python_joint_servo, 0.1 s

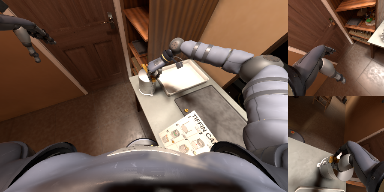R joints 82 33 -93 84 117 -60 -61, 526 -63 1009, -1 0 -100, -19 98 0, 11, tips 13 27 124, 16 62 125, 7 45 69, -10 42 62, -22 40 56. L joints 62 78 -30 113 78 -91 28, 480 401 1242, 0 0 -100, -100 0 0, 96, tips 15 12 123, 21 -106 124, 4 -106 125, -13 -107 122, -28 -104 102. Torso joints 790. Base. Camera 117 0 1485, 51 0 -86, 0 -100 0
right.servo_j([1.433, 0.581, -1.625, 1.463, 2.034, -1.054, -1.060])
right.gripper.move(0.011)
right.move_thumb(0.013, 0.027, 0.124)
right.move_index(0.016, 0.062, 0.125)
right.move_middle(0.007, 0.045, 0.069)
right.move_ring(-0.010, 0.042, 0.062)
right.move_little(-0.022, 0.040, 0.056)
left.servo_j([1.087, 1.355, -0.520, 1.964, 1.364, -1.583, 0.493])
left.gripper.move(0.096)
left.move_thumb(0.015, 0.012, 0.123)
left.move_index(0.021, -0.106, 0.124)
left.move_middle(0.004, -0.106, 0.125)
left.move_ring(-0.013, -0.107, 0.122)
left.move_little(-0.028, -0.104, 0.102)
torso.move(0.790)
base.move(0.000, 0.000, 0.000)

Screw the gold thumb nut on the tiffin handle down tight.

right.servo_j([1.433, 0.582, -1.626, 1.465, 2.034, -1.053, -1.058])
right.gripper.move(0.015)
right.move_thumb(0.016, 0.023, 0.124)
right.move_index(0.016, 0.067, 0.125)
right.move_ring(-0.010, 0.042, 0.061)
right.move_little(-0.022, 0.040, 0.057)
